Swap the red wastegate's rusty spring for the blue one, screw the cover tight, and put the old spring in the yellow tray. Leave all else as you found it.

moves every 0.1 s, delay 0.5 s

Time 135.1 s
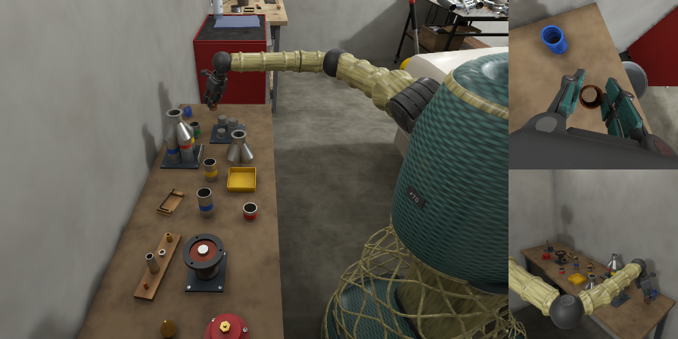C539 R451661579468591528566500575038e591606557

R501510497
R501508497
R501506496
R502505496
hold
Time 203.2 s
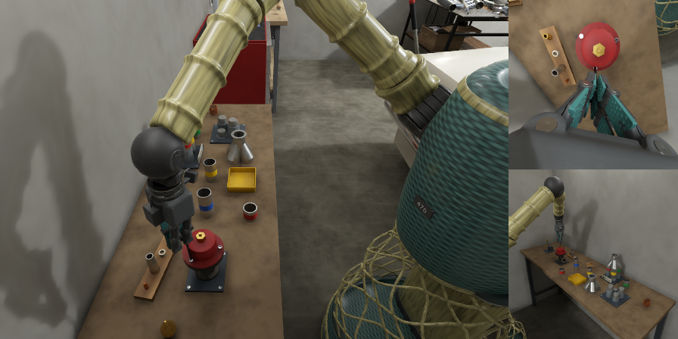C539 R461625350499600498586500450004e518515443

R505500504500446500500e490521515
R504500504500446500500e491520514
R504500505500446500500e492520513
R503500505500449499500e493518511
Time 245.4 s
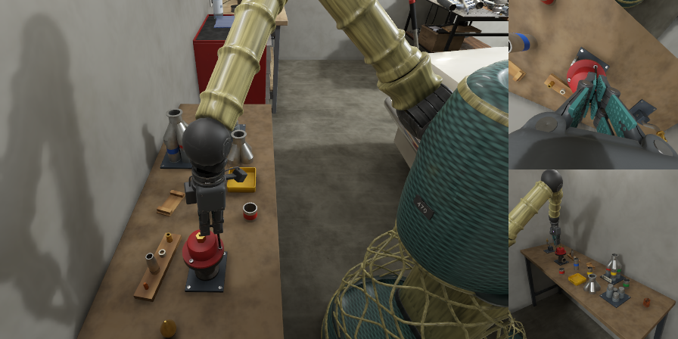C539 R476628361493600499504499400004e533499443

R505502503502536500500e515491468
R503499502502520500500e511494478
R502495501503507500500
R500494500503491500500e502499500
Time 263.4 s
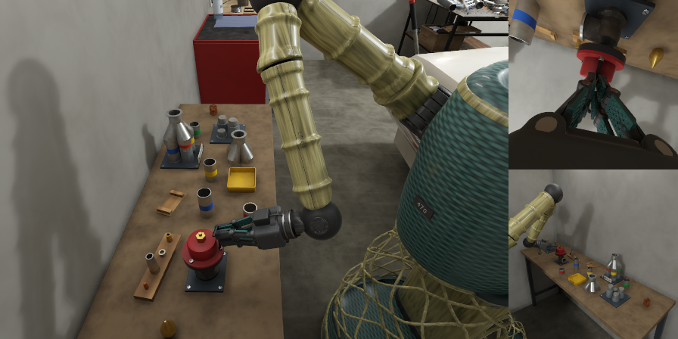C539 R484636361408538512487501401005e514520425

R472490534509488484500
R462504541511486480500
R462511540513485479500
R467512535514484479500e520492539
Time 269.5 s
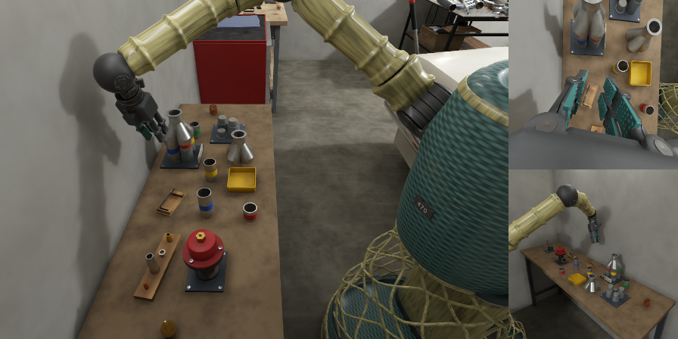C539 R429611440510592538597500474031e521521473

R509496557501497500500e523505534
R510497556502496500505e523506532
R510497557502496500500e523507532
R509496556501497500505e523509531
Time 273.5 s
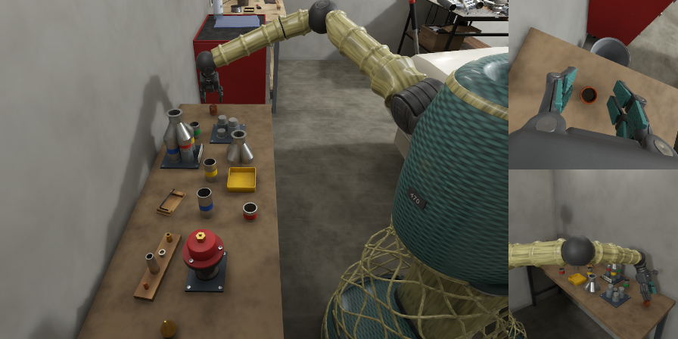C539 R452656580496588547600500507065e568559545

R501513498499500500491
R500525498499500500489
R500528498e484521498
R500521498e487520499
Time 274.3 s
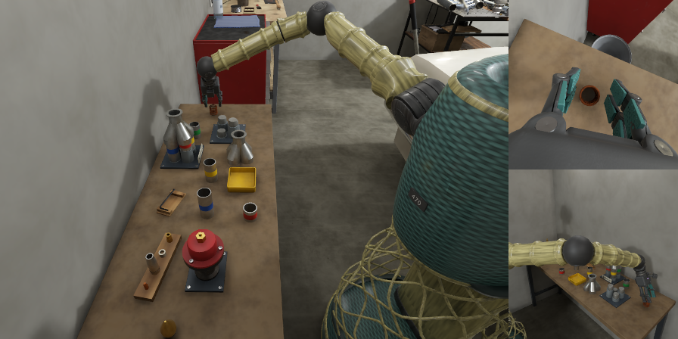C539 R451664579497588546600500507054e565562545

hold
hold
R502499498
hold
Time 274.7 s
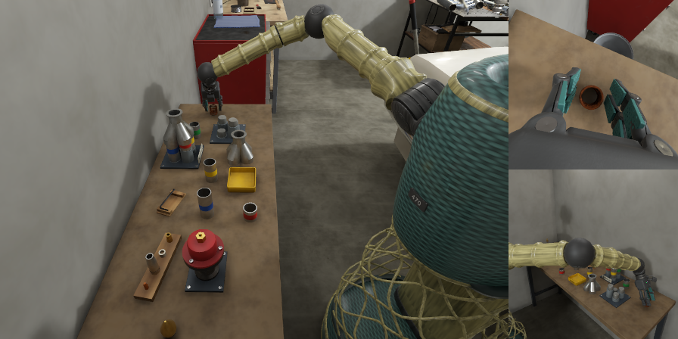C539 R452667580497589546600500507054e565563545

hold
hold
R502497498
R502494498
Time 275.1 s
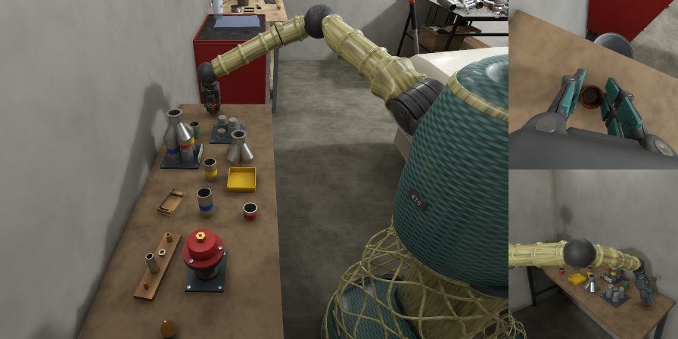C539 R452667580497589546600500507037e565563545

R502490498
R502485498
R501472497500499499500e500504501
R502461496e504504503
R504453490500498500500e514514510
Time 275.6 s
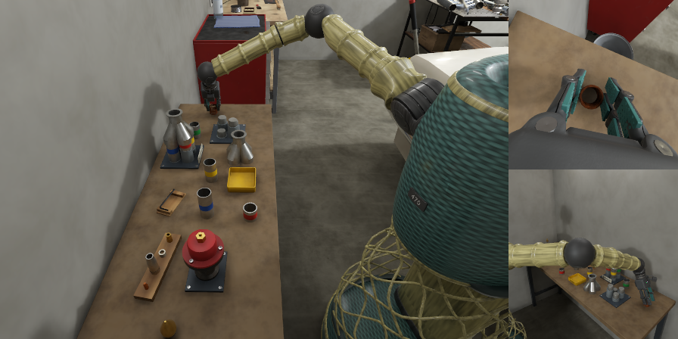C539 R452666580496589546600500507037e565563545

R507450482500497500500e517516512
R511458469500496499500e518529514
R514470455501495499500e518555518
R517485447501495499500e512570516
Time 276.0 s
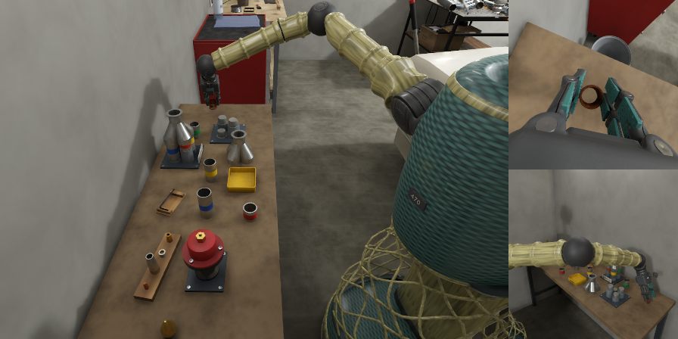C539 R452655580496589546600500508037e569560546

R517493445500495499500e508561510
R518499445500494499500e505541505
R518500445500494499500e505523503
R517499444500494499500
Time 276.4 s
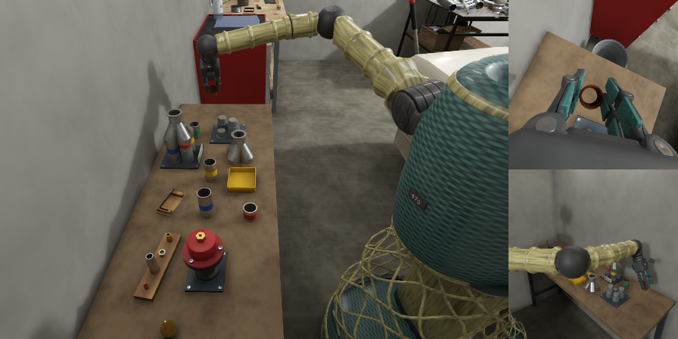C539 R455636567493589546599501515037e579573553

R517499442499494499500
R517499442499493499500
R517499442499493499500
R517499443499493500500
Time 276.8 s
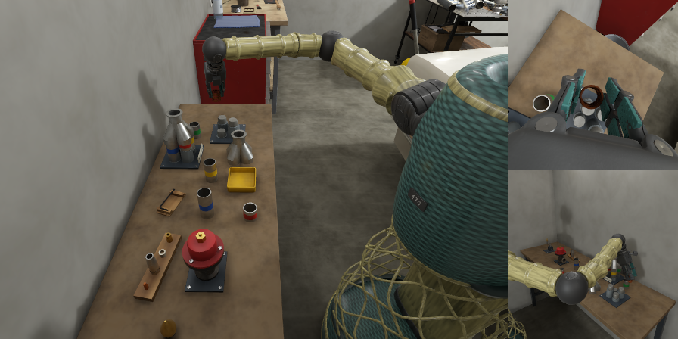C539 R463634544489588546597500523037e582589555

R516499443499493500500
R516499444499493499500
R516500445499493499500
R516501446498493499500e487481491
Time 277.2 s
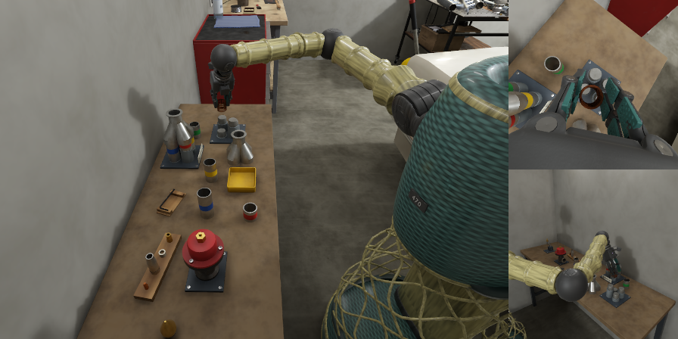C539 R470632519485588545594500533037e580584554

R516501447498494499500e484476488
R516503448498494500500e480470483
R516506449498494500500e476466478
R516514448499494499500e471469475
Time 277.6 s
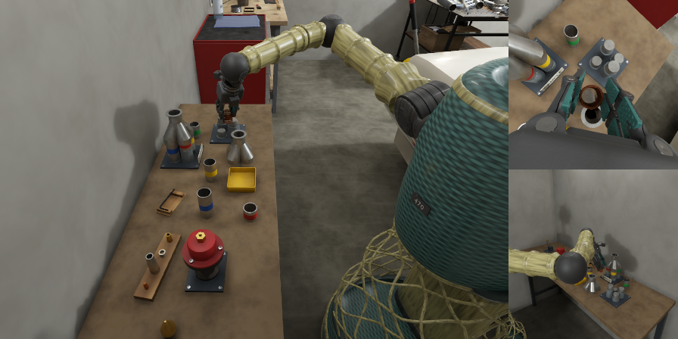C539 R478630493480588543590500543037e575570551

R516523449499495499500
R512538462499496499500
R507550479499496499500e474494481
R503548493498497500500e481503488
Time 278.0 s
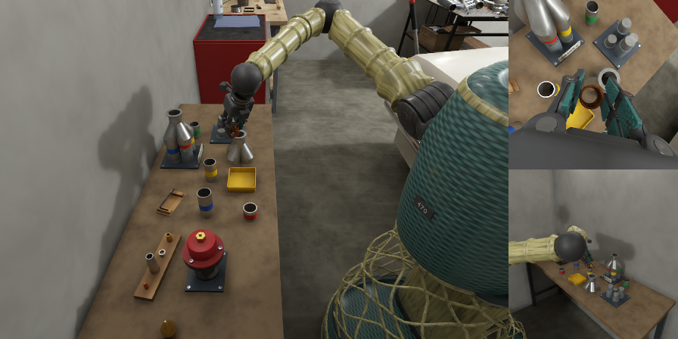C539 R484631470476588541586500551037e565556543

R501536498498498500500e487508494
R501520498e493507498
R501509498500499500500e496504499
R501503499
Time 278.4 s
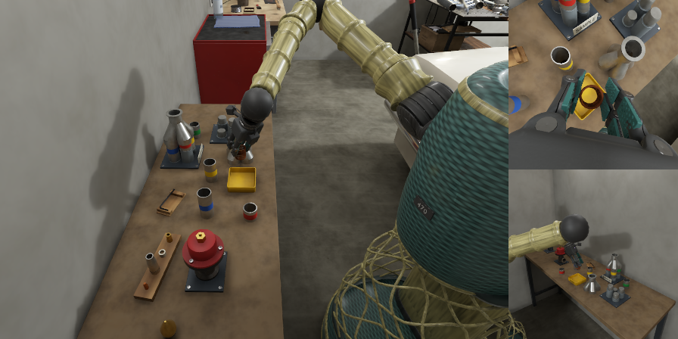C539 R489645454474588540583499556037e552548531

hold
hold
hold
hold
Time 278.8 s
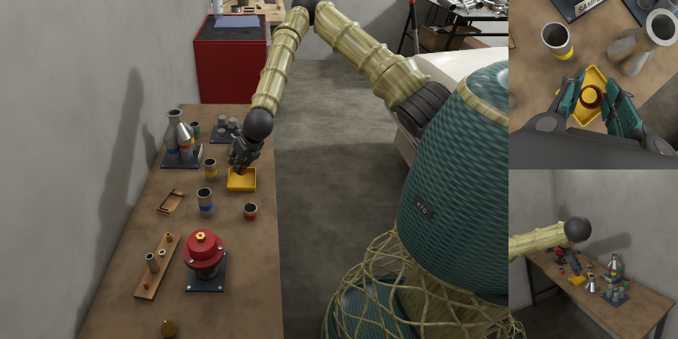C539 R489656453473589538582500558037e548550530

hold
hold
R499499500
hold
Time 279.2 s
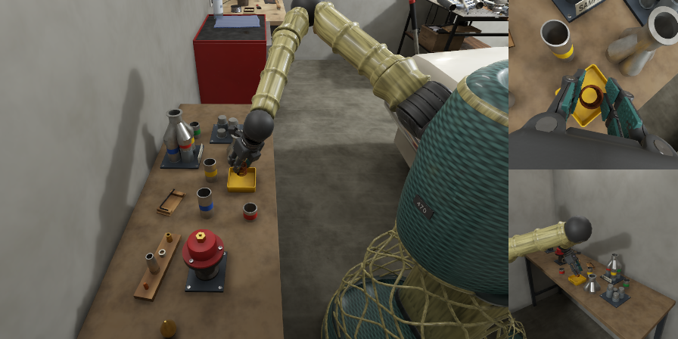C539 R489656454473589538582500558037e548550530

hold
R501505499
R501510498
R501513499
R501513499
R501513499
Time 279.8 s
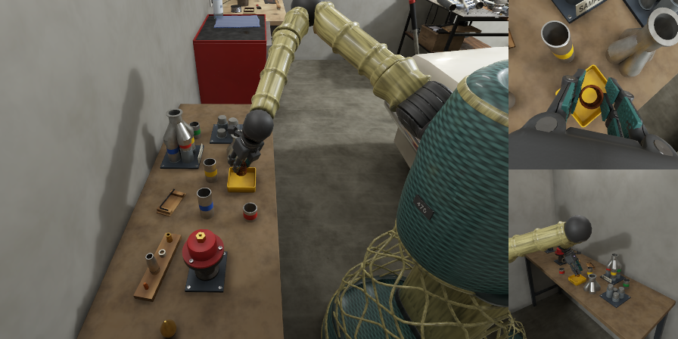C539 R489656454473589538582500558037e548550530

R500511499
R500508500e498506501
R500505500
R500503500
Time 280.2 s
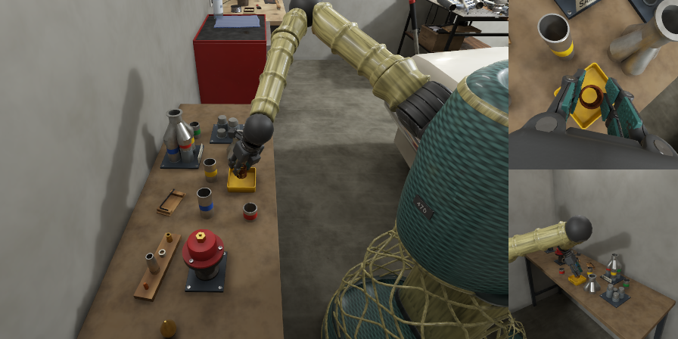C539 R489660454473588538582500558037e545551528

R500502499
hold
hold
hold
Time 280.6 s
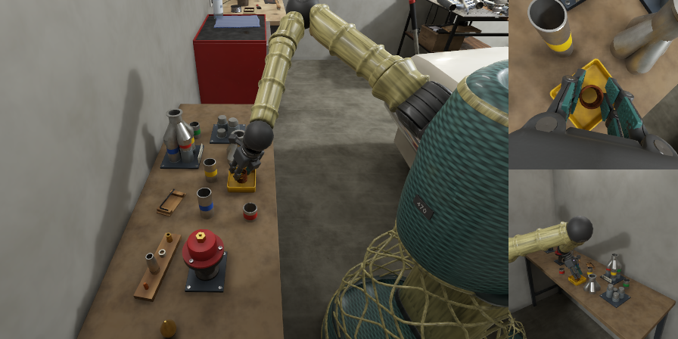C539 R489665453473589538582500558037e543553527

R500500500500500500516
hold
hold
R501499499
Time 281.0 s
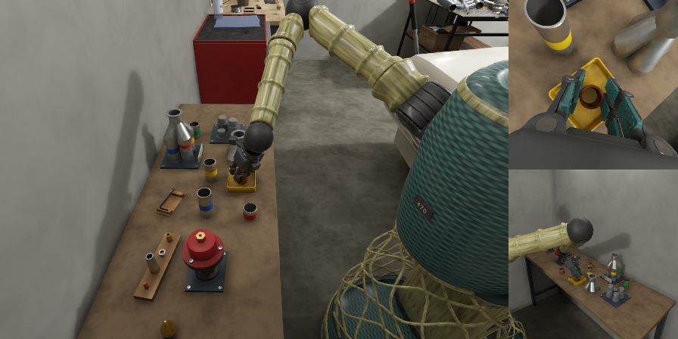C539 R489666453473589538582500558037e543553527

R501494499500500500507
R500486500
R500477500
R502470499e513493507
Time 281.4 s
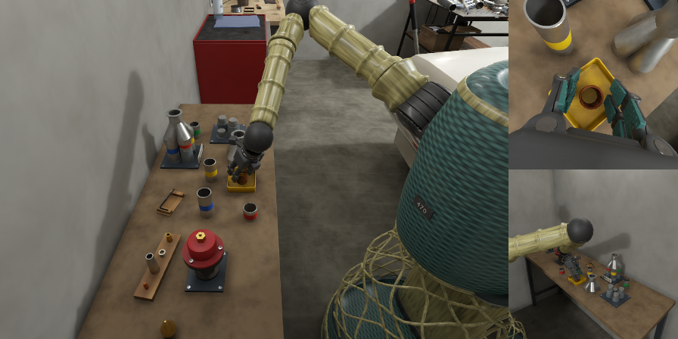C539 R489666454473589538582500558053e543553527

R504465495500500500508e512491505
R507465490e508487499
R510467485501500500511e504483495
R512467482e502481492
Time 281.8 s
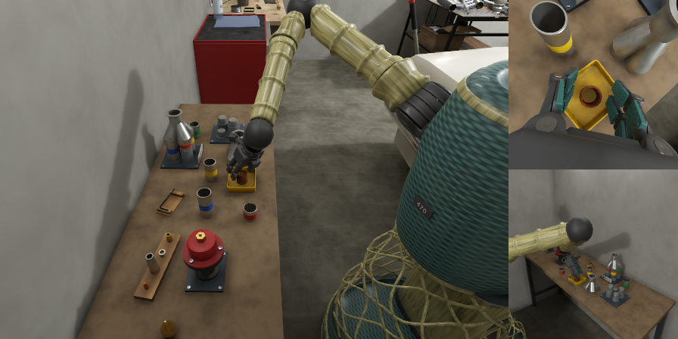C539 R489662454473589538582500558060e544552528

R514466480500501500512e502478490
R515466480e502478489
R512474484e501483491
R506488492e500492495
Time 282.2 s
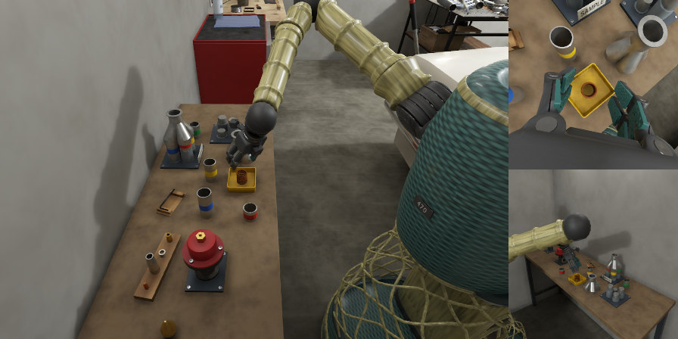C539 R492646450473589538581500558078e550546529

Re499499498
hold
hold
hold
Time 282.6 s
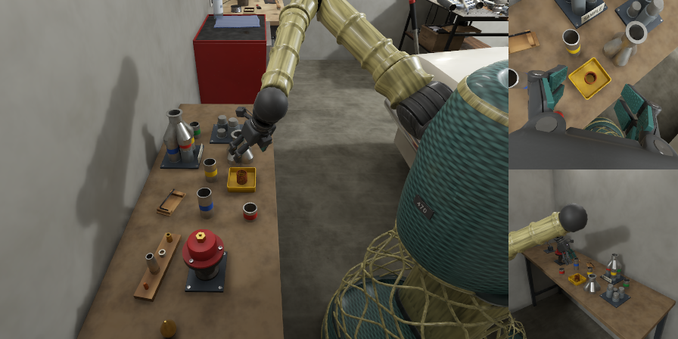C539 R498632442473589538582500558090e551537525

hold
hold
hold
hold
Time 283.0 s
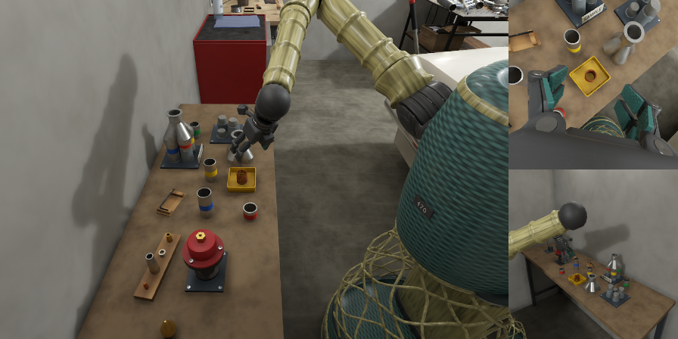C539 R498632441473589538582500557090e551537525

hold
hold
hold
hold
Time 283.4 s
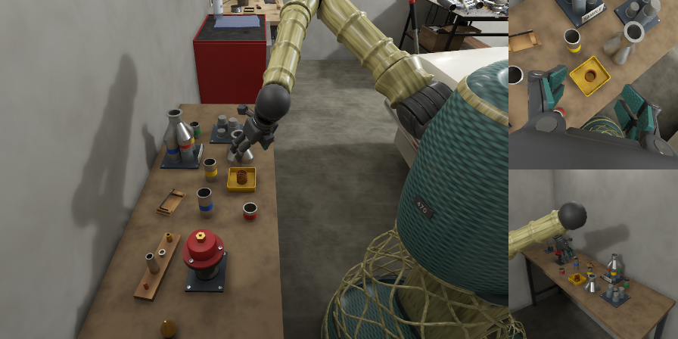C539 R498632441473589538582500557090e551537525

hold
hold
hold
hold
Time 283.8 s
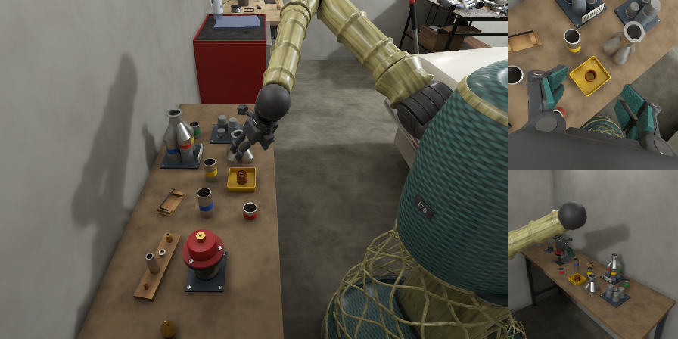C539 R498632441473589538582500557090e551537525

done
